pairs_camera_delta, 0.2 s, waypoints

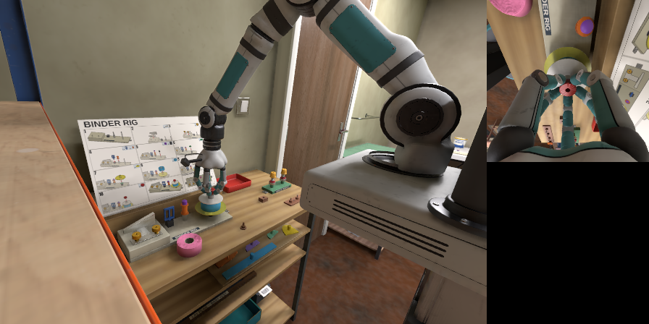R -113 96 781, -6 95 32, 21 -30 93, 23, tips 0 -20 147, 19 -6 146, 11 16 146, -11 16 147, -19 -6 146. Base. Camera 458, 7 -95 -31

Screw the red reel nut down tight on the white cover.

position x=+0 y=+0 z=-1 rotation rx=-1.8 ry=+24.5 rz=+8.5 grip=-15 thumb thumb_x=+0 thumb_y=+13 thumb_z=-6 index index_x=-17 index_y=+4 index_z=-9 middle middle_x=-11 middle_y=-15 middle_z=-10 ring ring_x=+9 ring_y=-17 ring_z=-10 little little_x=+17 little_y=+7 little_z=-10 | base forward=+0 left=+0 turn_left=+0.0
